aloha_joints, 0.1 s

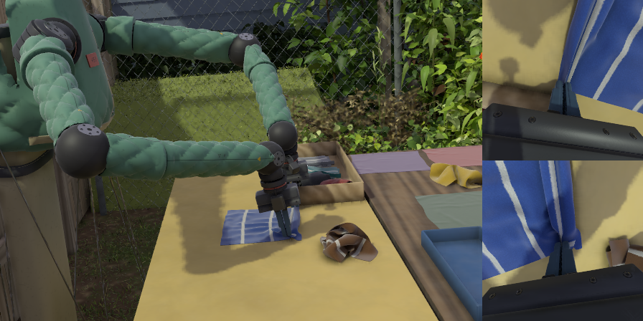R joints 48 62 -70 105 60 -70 -46, 719 -415 22, 17 0 -98, 98 -1 17, 2. L joints 81 5 -112 82 77 -65 -7, 749 -195 22, 11 0 -99, -99 1 -11, 3. Torso joints 786. Base. Camera 717 -2038 679, -6 96 -27, 100 4 -8
[1.422, 0.082, -1.959, 1.433, 1.340, -1.136, -0.122, 0.03, 0.835, 1.088, -1.218, 1.827, 1.044, -1.222, -0.806, 0.02, 0.786, 0.000, 0.000, 0.000]

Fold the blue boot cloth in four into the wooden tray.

[1.410, 0.077, -1.944, 1.398, 1.389, -1.153, -0.175, 0.05, 0.861, 1.053, -1.220, 1.770, 1.118, -1.295, -0.851, 0.00, 0.786, 0.000, 0.000, 0.000]
